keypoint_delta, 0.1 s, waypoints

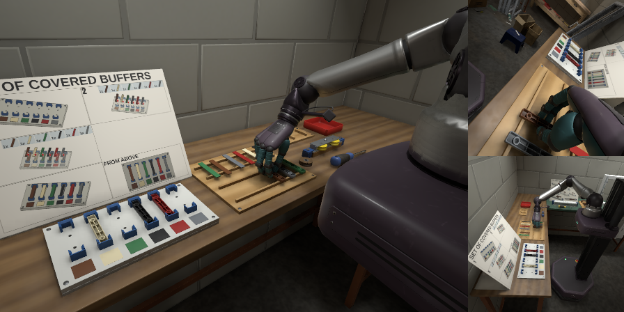R 124 375 671, 0 100 0, -77 0 -63, 10, tips 15 35 124, 24 59 125, 6 60 125, -10 41 64, -21 39 57. Base. Camera 398, 3 45 89, 100 -6 0

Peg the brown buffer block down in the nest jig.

R478460485493500493509500507t502516495i499491497m499493497r500500496l501500497 B500500500
